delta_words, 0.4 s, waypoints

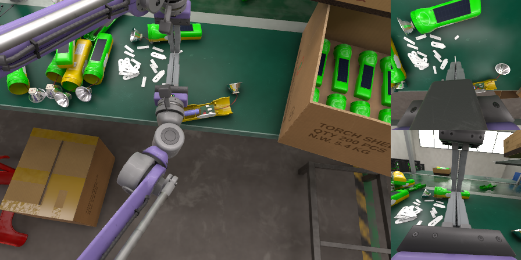R -44 597 472, 3 -1 100, 100 0 -3, 1. L -43 586 499, 0 100 -1, 100 0 -3, 2. Camera 677, 2 91 40, 100 -2 0

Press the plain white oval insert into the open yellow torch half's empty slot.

R right 0 tipaway 0 open 12 L right 0 close 2
